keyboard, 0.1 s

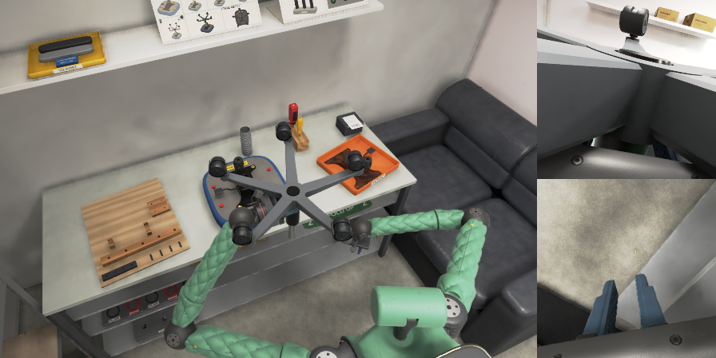R 419 1735 1058, 0 100 2, -95 0 32, 22. L 77 1016 825, 94 -7 34, 34 0 -94, 49. Base. Camera 2251, -2 74 67, 100 3 0

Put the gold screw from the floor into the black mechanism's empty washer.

R> d1 f25 w2 i1 e1 L> x10
